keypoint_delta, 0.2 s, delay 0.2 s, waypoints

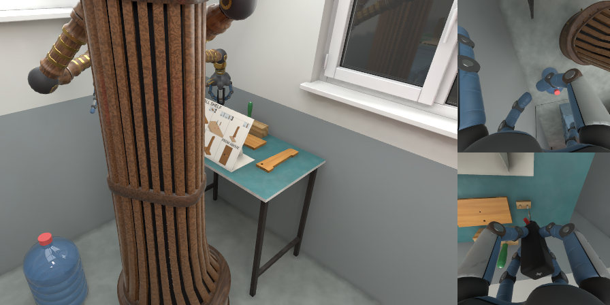R -12 736 1927, 6 97 24, -2 -24 97, 37, tips 0 -29 177, 28 0 178, 0 28 177, -28 0 178. L -623 711 1685, 0 100 0, 97 0 -25, 20, tips 0 20 163, 143 0 160, 0 -20 163, -146 0 157. Base. Camera 964, 2 50 86, 100 -5 0

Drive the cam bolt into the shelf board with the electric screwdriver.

R500504498500497514500503486t500532479i454503466m498455466r545497467 L500500499504500500495500502t500500500i502500497m500500500r500500500 B500500500
